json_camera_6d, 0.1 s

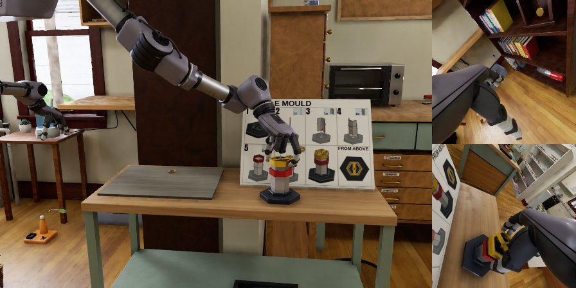R 190 46 1164, -5 98 17, 74 15 -65, 67, tips 14 5 125, 24 87 126, 5 87 125, -12 42 58, -27 39 52. L -671 -37 1669, 2 97 24, -48 22 -85, 96, tips 15 12 123, 26 -105 124, 5 -106 125, -16 -106 122, -40 -102 103. Base. Camera 443, -2 -97 -24
{"right": {"position": [0.190, 0.046, 1.164], "rotation": [0.669, -0.097, 0.737, 0.742, 0.152, -0.653], "gripper": 0.067, "thumb": [0.014, 0.005, 0.125], "index": [0.024, 0.087, 0.126], "middle": [0.005, 0.087, 0.125], "ring": [-0.012, 0.042, 0.058], "little": [-0.027, 0.039, 0.052]}, "left": {"position": [-0.671, -0.037, 1.669], "rotation": [0.877, 0.099, -0.470, -0.480, 0.215, -0.851], "gripper": 0.096, "thumb": [0.015, 0.012, 0.123], "index": [0.026, -0.105, 0.124], "middle": [0.005, -0.106, 0.125], "ring": [-0.016, -0.106, 0.122], "little": [-0.040, -0.102, 0.103]}, "base": [0.000, 0.000, 0.000]}

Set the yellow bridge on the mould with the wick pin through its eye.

{"right": {"position": [0.190, 0.046, 1.164], "rotation": [0.669, -0.096, 0.737, 0.742, 0.152, -0.653], "gripper": 0.071, "thumb": [0.015, 0.004, 0.125], "index": [0.025, 0.090, 0.126], "middle": [0.005, 0.089, 0.125], "ring": [-0.012, 0.041, 0.063], "little": [-0.028, 0.038, 0.058]}, "left": {"position": [-0.671, -0.037, 1.668], "rotation": [0.877, 0.099, -0.470, -0.480, 0.215, -0.851], "gripper": 0.096, "thumb": [0.015, 0.012, 0.123], "index": [0.026, -0.105, 0.124], "middle": [0.005, -0.106, 0.125], "ring": [-0.016, -0.106, 0.122], "little": [-0.040, -0.102, 0.103]}, "base": [0.000, 0.000, 0.000]}
